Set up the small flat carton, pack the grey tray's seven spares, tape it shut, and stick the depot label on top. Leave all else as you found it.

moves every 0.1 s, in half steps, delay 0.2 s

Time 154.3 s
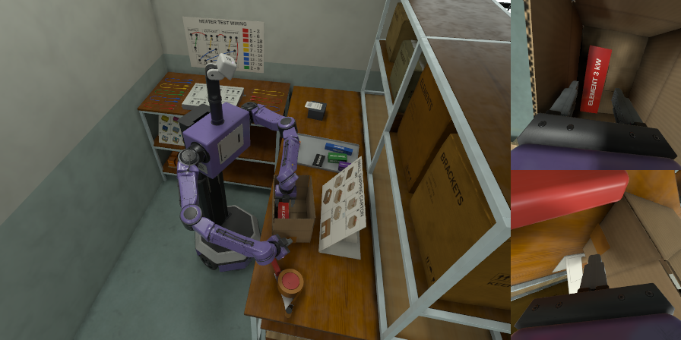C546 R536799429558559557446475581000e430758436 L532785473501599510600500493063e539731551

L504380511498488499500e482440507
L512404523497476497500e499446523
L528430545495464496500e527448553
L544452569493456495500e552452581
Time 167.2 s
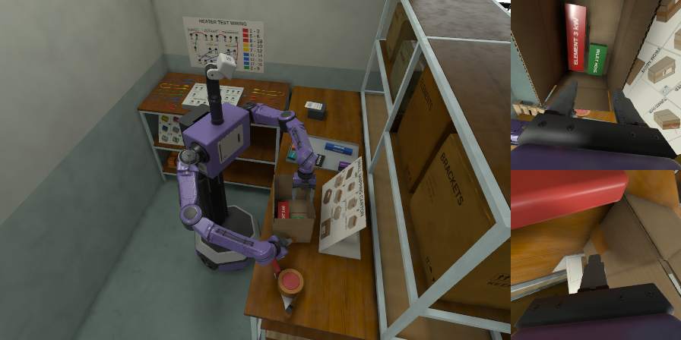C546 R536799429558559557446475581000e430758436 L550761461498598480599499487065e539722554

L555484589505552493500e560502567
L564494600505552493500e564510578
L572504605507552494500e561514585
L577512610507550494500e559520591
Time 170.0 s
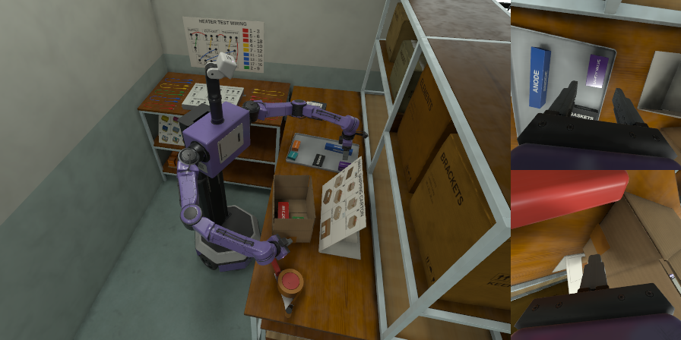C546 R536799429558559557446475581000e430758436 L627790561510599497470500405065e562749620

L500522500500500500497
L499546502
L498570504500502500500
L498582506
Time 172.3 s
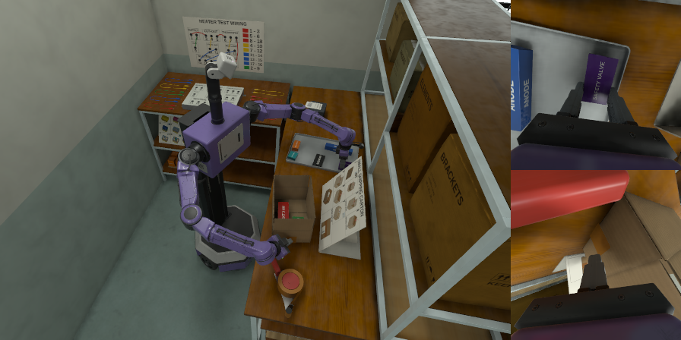C546 R536800429558559557446475581000e430758436 L627809562510599497469500405044e561755622

L482410481500470500500e507470490
L472414468500460500500e507470483
L458418451500454500500e509470475
L446420438500450500500e509466469
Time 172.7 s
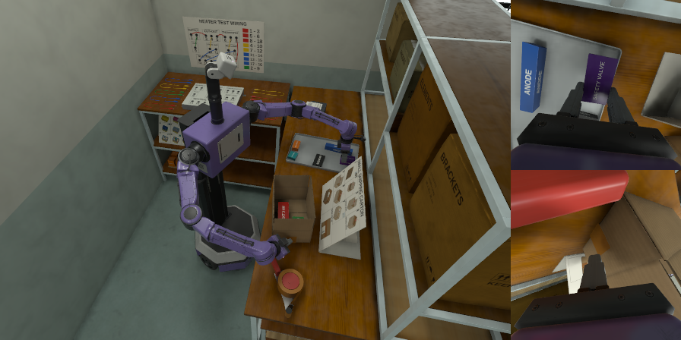C546 R536799429558559557446475581000e430758436 L626795562510599498476500403045e562750622

L434422426500448500500e509462465
L425424417500448500500e510460456
L417428410500448500500
L411430405500448500500
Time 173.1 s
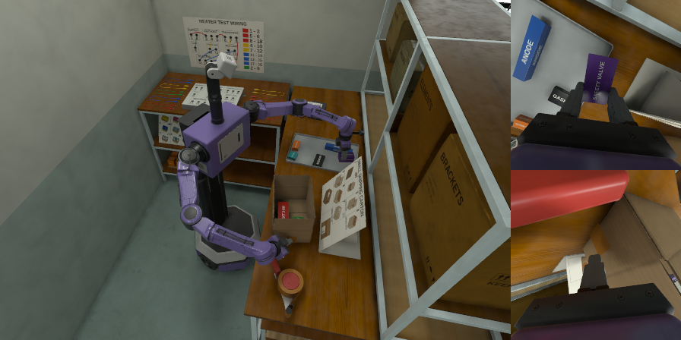C546 R536799429558559557446475581000e430758436 L619783553510599500501500400045e563745618

L406434400500448500500
L404436400500450500500e499440428
L403438397500452500500e494444423
L403440397500454500500
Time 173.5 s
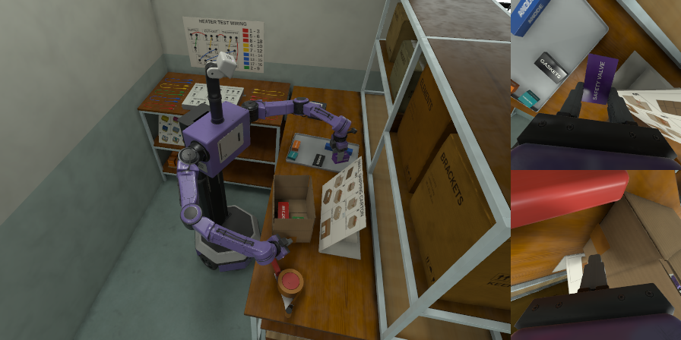C546 R536799429558559557446475581000e430758436 L606772539510599503529500404045e564738610

L404442395500454500500
L401446396500454500500
L402448394500452500500e465438404
L402450394500452500500e457444398
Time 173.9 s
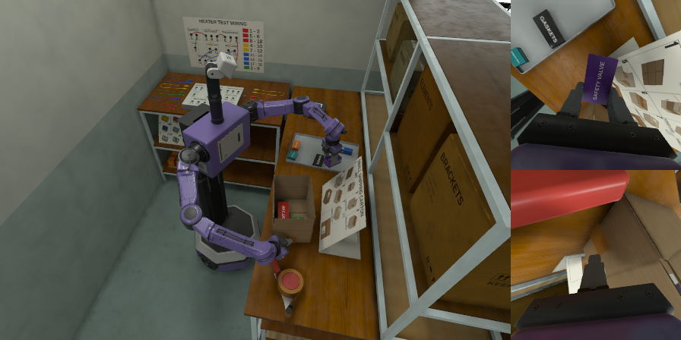C546 R536799429558559557446475581000e430758436 L591763523509599506552500415045e562728598

L403454392500452500500e448448394
L404456391500450500500e436448392
L405462391498450499500e430456391
L408466395499448497500e422466392
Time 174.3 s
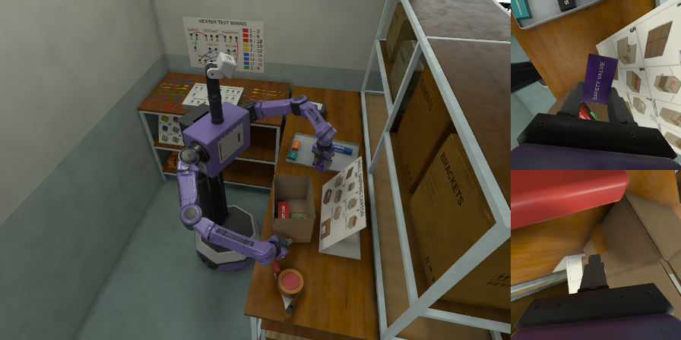C546 R536800429558559557446475581000e430758436 L576756506507599508572501431045e557719582

L412476401499448497500e418480397
L421486407498448499500
L431500418498448499500
L445514430498448499500
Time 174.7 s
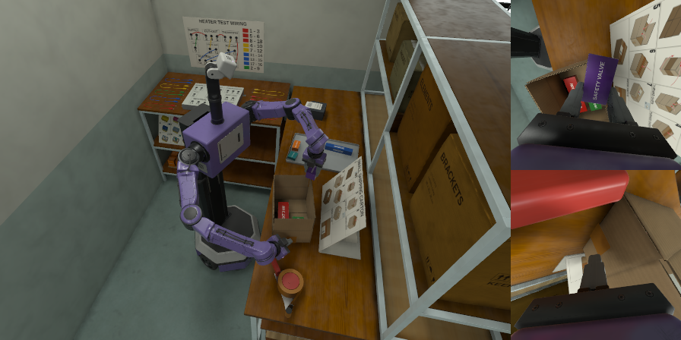C546 R536799429558559557446475581000e430758436 L562750490505599510588500453045e545713565

L460526448500452500500
L473536467500458500500
L486558483500468500500
L494590493
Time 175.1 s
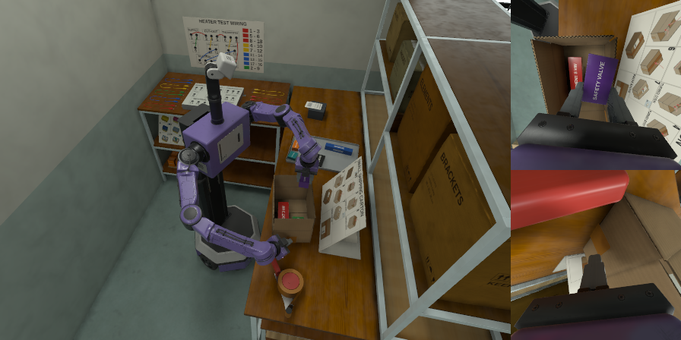C546 R536799429558559557446475581000e430758436 L553751478502599511598500479045e533714552

L498620499e543540516
L499640502e546552515
L499646502e541558511
L499646502e532560507
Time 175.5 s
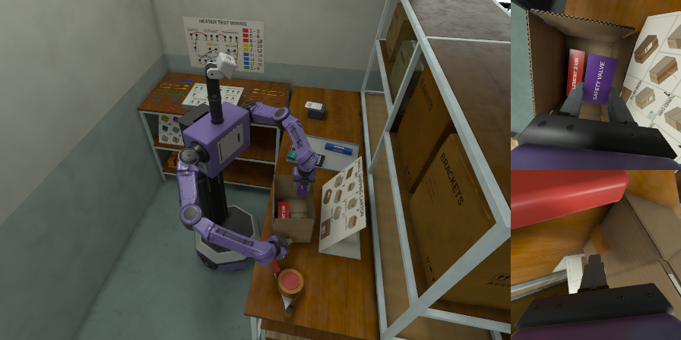C546 R536799429558559557446475581000e430758436 L551763475501599511600500493045e535718551

L499646502e523562501
L499646502e517566501
L499634502
L499610502
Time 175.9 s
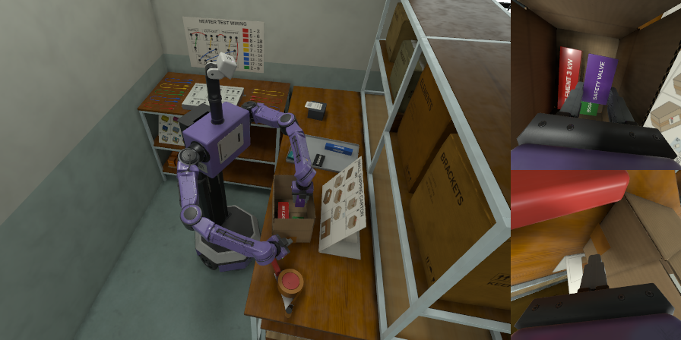C546 R536800429558559557446475581000e430758436 L551786476501599511600500493045e540727553

L500578500
L500552500
L499532502
L499518502
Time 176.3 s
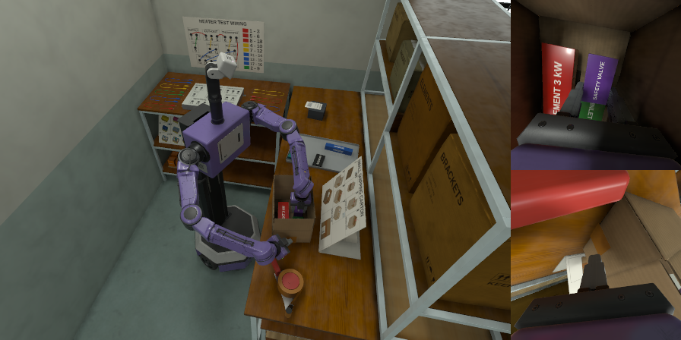C546 R536800429558559557446475581000e430758436 L551805476500599511600500493045e541736552

hold
hold
hold
hold
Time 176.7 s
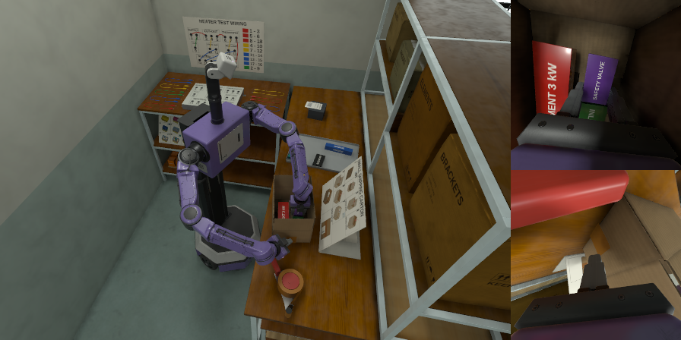C546 R536799429558559557446475581000e430758436 L551809476501599511600500493045e541738552

L500498500500500500510
L500498500500500500508
hold
hold
L500490500
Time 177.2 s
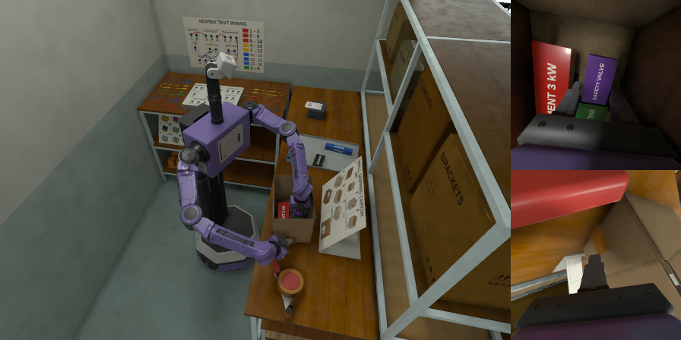C546 R536799429558559557446475581000e430758436 L551809476501599511600500493053e541738552

L500472500
L500442500
L500412500e501460507
L499388502e500450509
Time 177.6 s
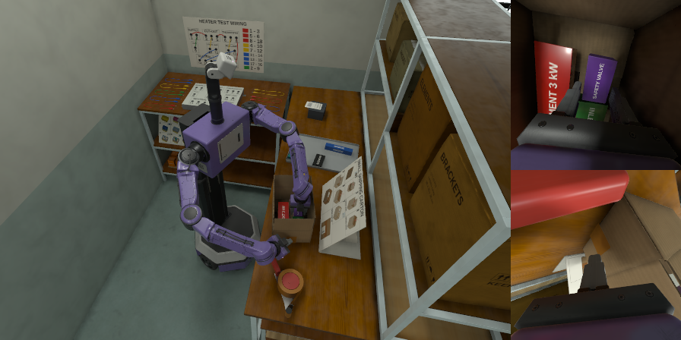C546 R536800429558559557446475581000e430758436 L551807476501599511600500493053e541737552

L499376502e495446507
L499370502e489444504
L498368499
L498370499
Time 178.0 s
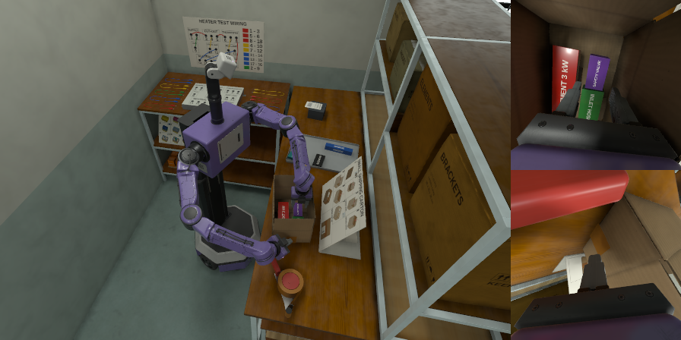C546 R536799429558559557446475581000e430758436 L551791476501599510600500493053e541730553

L498370499
L499380513499506502500
L500398535497516503500e515450537
L503426569496526505500e551454579
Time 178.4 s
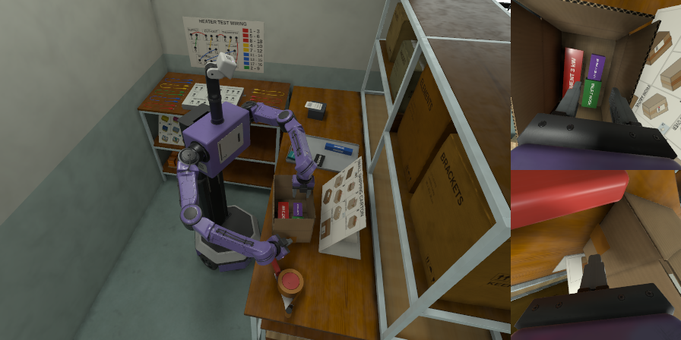C546 R536799429558559557446475581000e430758436 L551771475501599510600500493053e538721553

L504452606494534504500e581460620
L507474634494536504500e590470648
L506490651494536504500e587484662
L508502656497536503500e573500663
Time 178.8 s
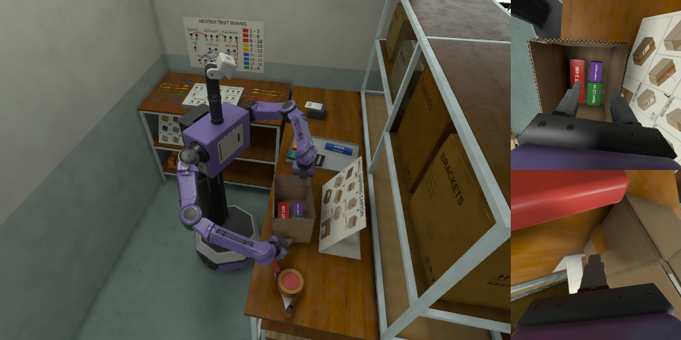C546 R536800429558559557446475580000e430758436 L551759485500600508598501480053e543714562

L510510657498536504500e559514661
L513516656499538502500e545526657
L513522656499538502500e534536657
L516528655499540502500
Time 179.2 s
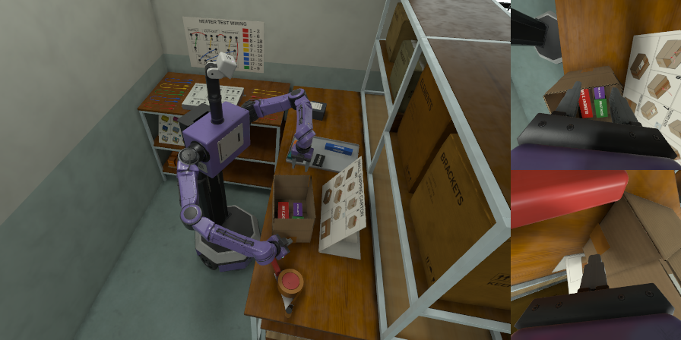C546 R536799429558559557446475581000e430758436 L552759509501600504592501462053e555712587

L516532655499544502500
L518536654499546502500
L517542651499548502500
L517546647499550502500e471572647
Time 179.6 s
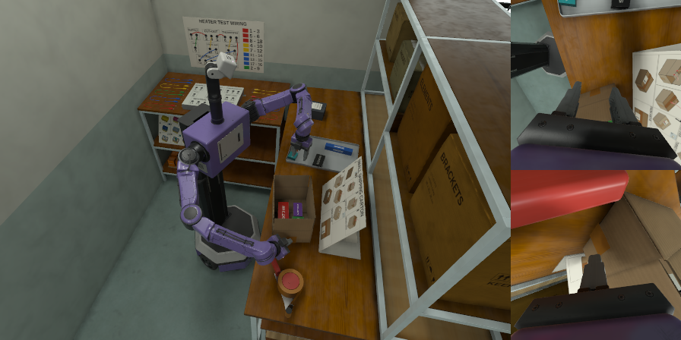C546 R536799429558559557446475581000e430758436 L555762533501600503582501443053e560718611

L519552643501552503500
L516556638502554501500
L517558632502554501500
L516560625500554500500
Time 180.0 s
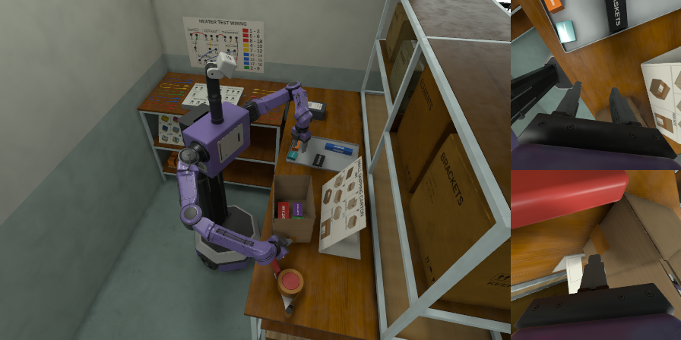C546 R536799429558559557446475581000e430758436 L558769555501600501564500423053e556728635

L514560619500554500500
L512562614502554501500
L511562610502554501500
L511562605502554501500
